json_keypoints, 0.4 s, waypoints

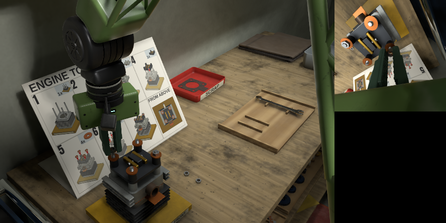R 584 157 184, 0 0 -100, 0 100 0, 12. Base. Camera 66 285 614, 76 -37 -54, -44 -90 -1
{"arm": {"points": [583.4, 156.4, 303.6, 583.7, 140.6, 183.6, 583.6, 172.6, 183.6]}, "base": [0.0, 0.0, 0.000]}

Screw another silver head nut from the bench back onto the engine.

{"arm": {"points": [583.3, 156.2, 296.6, 583.6, 146.3, 176.5, 583.6, 166.6, 176.6]}}
